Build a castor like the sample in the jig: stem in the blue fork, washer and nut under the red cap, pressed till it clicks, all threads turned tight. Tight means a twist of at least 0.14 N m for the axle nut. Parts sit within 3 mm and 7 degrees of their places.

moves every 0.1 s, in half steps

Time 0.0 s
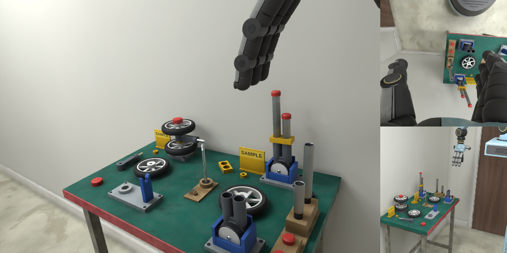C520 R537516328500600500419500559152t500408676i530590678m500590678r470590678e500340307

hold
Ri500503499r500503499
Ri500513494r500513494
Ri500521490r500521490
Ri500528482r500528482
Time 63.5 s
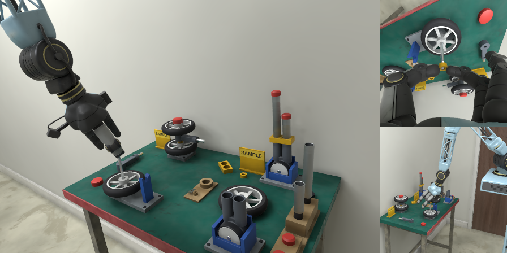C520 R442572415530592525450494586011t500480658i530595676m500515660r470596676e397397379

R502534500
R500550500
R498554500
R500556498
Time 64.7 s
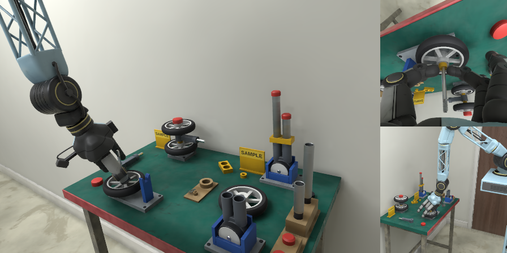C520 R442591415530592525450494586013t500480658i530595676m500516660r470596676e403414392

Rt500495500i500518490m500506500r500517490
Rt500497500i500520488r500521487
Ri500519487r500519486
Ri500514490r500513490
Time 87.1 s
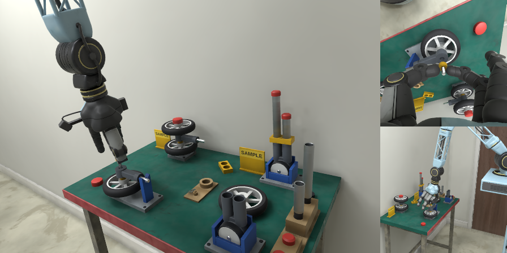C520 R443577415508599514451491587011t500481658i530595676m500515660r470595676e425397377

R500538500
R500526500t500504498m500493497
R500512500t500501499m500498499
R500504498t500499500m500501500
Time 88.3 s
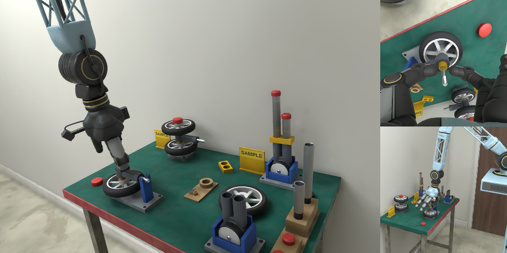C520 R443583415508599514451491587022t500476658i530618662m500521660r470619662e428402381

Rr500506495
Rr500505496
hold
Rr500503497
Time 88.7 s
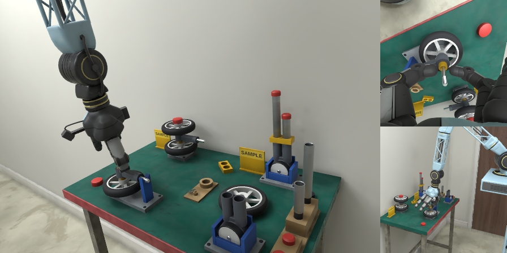C520 R443583415508599514451491587022t500476658i530624658m500521660r470624657e428402381

R500498500r500501499
R502484502
R508470504t500499500m500502500
R528464511498502500500t500495500m500505500
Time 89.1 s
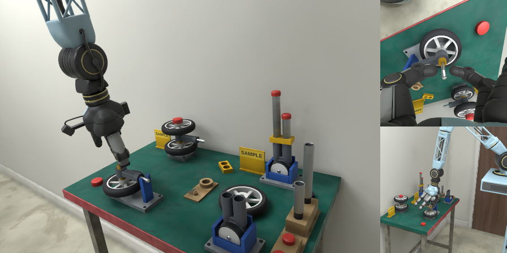C520 R444579416508599514451491587023t500476658i530624658m500522660r470625657e427399379

R549466520498506500500t500492500m500508500
R575470527498508502500t500489501m500510500e508492490
R591474529498508502500t500488503m500512503e522500493
R601480522496510504500t500488509m500512509e534506497
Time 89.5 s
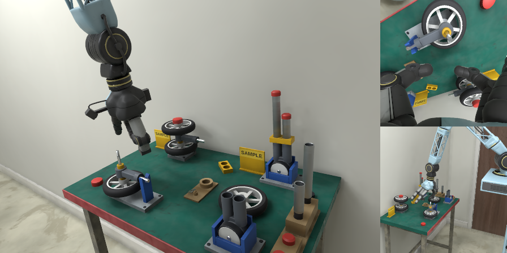C520 R460573421507599512456492590046t500465660i530624657m500534662r470625657e428397377

R608488512496512504500t500489512m500512513
R608492504496512504500t500487515m500510514
R606498492496512502500t500488511m500509509
R607502482496512502500t500488506m500511505
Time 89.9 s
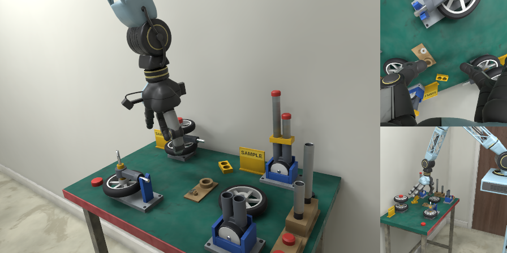C520 R482571420506600508465494593075t500449675i530624657m500548677r470625657e439400376

R603506472496514504500t500488502m500511502
R599510459496514504500t500488500m500512501e560520490
R596514451498514504500t500488499m500512500e560522488
R590518445498512504500t500489499m500512500e565522486
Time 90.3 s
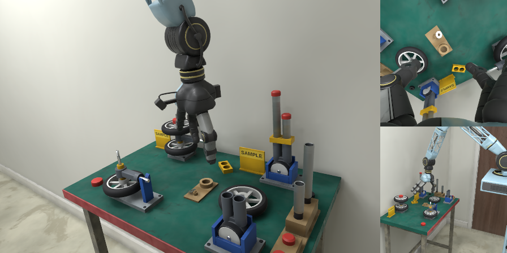C520 R503574412503600505474496597103t500435676i530624657m500562679r470625657e452404374

R582526437496512504500t500489499m500512499e569522482
R574534431496512502500t500488500m500512500e569526480
R565540428498510502500t500489500m500509500e567528478
R552548432498508502500m500506500
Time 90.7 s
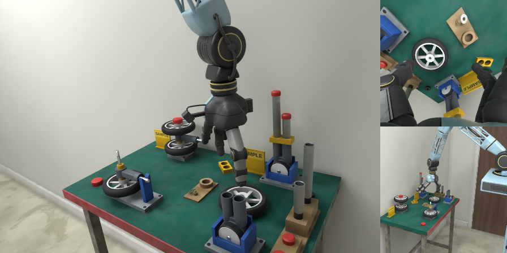C520 R516580399501600503481497598126t500424676i530624657m500574678r470625657e466410370

R542552441498508502500
R523550461t500499500
R511538482500502500500
R502522494
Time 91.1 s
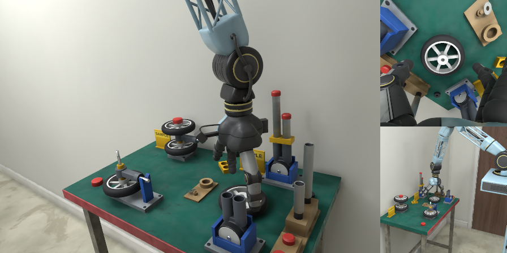C520 R522591390500600502485498599132t500421676i530624657m500576678r470625657e476417368

hold
hold
hold
R498512500
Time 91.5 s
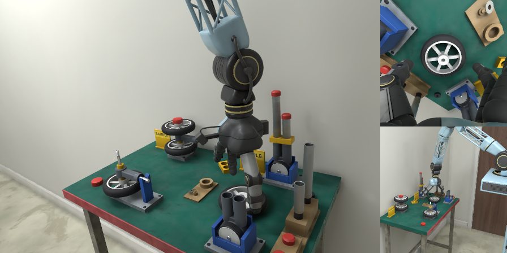C520 R522591390500600502485498599132t500421676i530624657m500576678r470625657e477418368

R498526500
R498536500
R498534502
R498530500
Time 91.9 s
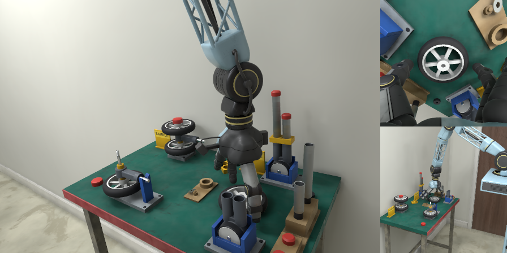C520 R521598390500600502485498599132t500421676i530624657m500576678r470625657e479422369

R500522500
R500512500
hold
hold
Rt500503500m500499500
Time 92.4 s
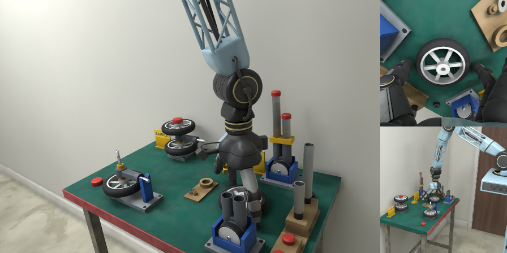C520 R521600390500600502485498599131t500421676i530624657m500576678r470625657e481425370

Rt500506500m500495500
Rt500509500m500492500
Rt500511500m500490500
Rm500489500
Rt500504500m500500499
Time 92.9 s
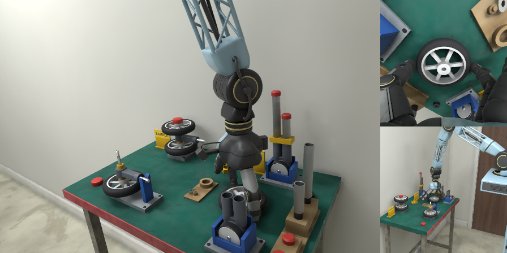C520 R521600390500600502485498599115t500430676i530624657m500569678r470625657e481425370

Rt500499501i500499501m500491501r500498502
Rt500505502i500493506m500482502r500493506
Rt500511502m500473501
Rt500513502i500492506m500478501r500492506
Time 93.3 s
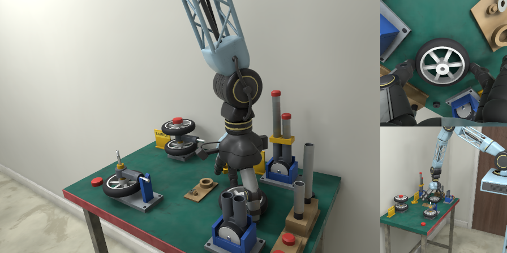C520 R521600390500600502485498599114t500428676i530620661m500565679r470620661e481425370

Rt500519501i500492506m500476499r500492506
Ri500492506r500492506
Ri500492505r500492505
Rt500516501i500492505r500492505
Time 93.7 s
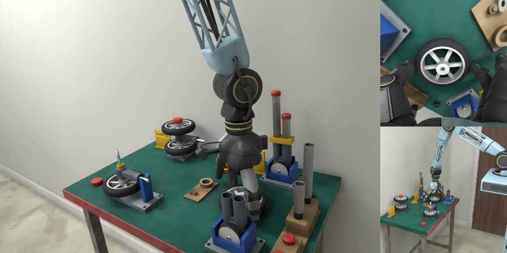C520 R521600390500600502485498599113t500429676i530612667m500565678r470612667e481425370

Ri500492505m500475500r500492505
R500498500t500516501i500492505r500492505
R498480500t500517501i500492504r500492505
R494458502
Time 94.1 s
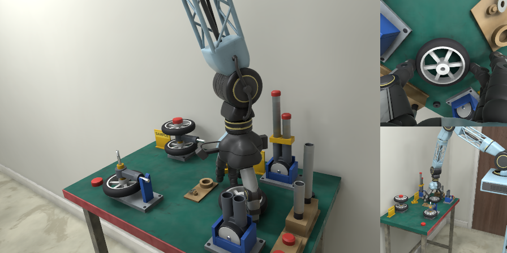C520 R521599390500600502485498599113t500429676i530601674m500565678r470601674e480424369

R476432509
R453420514i500496501r500499500e434434504
R433420522
R419428525
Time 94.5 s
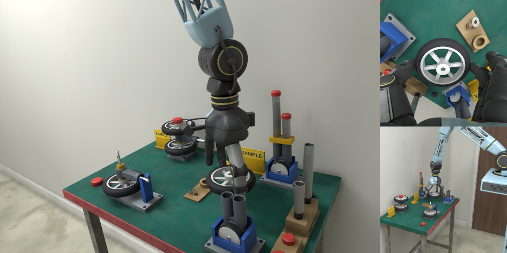C520 R513584393500600502485498599113t500429676i530595676m500566678r470598675e469410369

R411436529r500498501
R405442531
R403448531
R401454529
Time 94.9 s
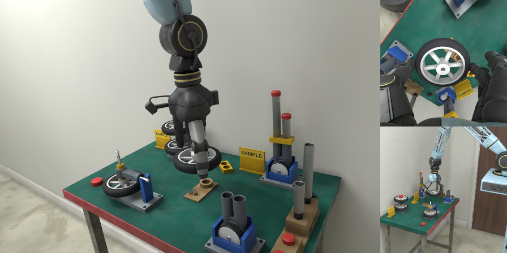C520 R494572399500600502485498599113t500429676i530594676m500565678r470596676e451399370

R401458531
R399462532e410468505
R397466532e410474505
R395470532e412476501
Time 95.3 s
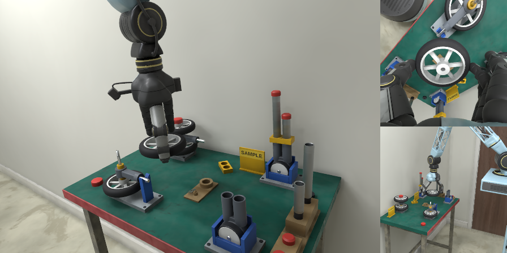C520 R472564406500600502485498599113t500429676i530594676m500565678r470596676e432391370

R395476532500500502500e416482499
R395480532e420488499
R401492529
R415504525
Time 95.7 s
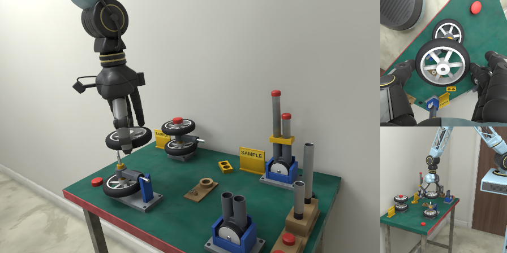C520 R451560413500600502485498599113t500429676i530594676m500565678r470596676e415388370

R443516518
R470522511
R490516504
hold
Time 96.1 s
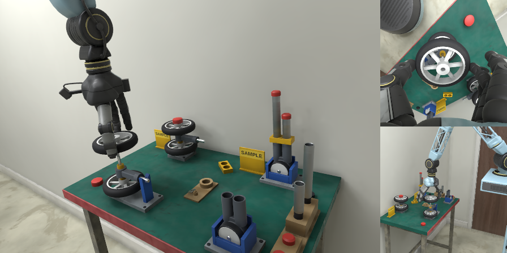C520 R443563415500600502485498599113t500429676i530594676m500565678r470596676e411391373

hold
hold
R500500500
R500504500
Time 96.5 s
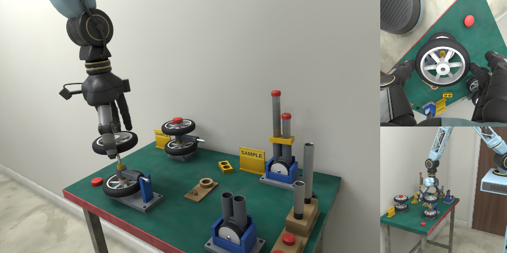C520 R442563415500600502485498599113t500429676i530594676m500565678r470596676e411391373

R498508500
R500510500
R500510500
R500510500
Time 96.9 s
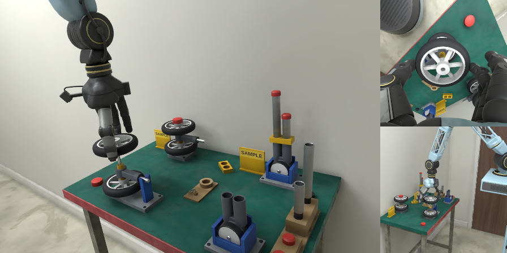C520 R442565415500600502485498599113t500429676i530594676m500565678r470596676e412392374

R500510500
R500510498
R500508498
hold
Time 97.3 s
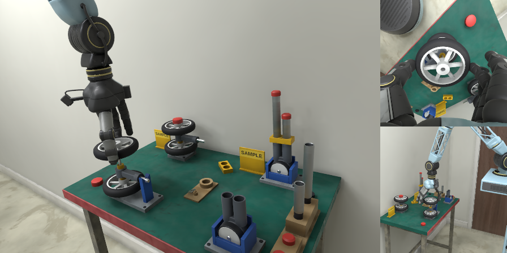C520 R442567415500600502485498599113t500429676i530594676m500565678r470596676e413393376

hold
R500500500
hold
R500502500
R500518500
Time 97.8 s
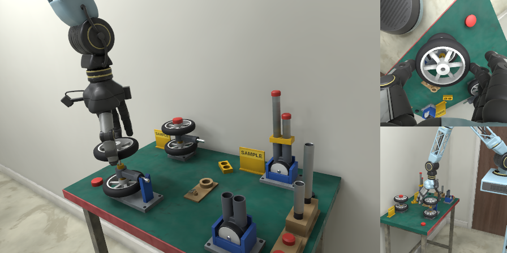C520 R442568415500600502485498599113t500429676i530594676m500565678r470596676e414394376

R500534500
R502540500
R500534498t500512501m500481500
R500520498500500500500t500504501m500493501
